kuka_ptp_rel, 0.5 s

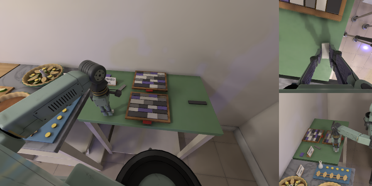R joints -117 99 81 128 78 91 52, 456 294 837, 1 0 -100, -90 -44 -1, 21. Torso joints 586. Base. Head 22 48. Camera 229 29 1314, 62 25 -74, 37 -93 0

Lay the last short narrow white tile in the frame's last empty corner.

PTP_REL {A1 14.91, A2 4.05, A3 -1.30, A4 -1.40, A5 -4.89, A6 0.07, A7 -10.78}
GRIP(15.7)
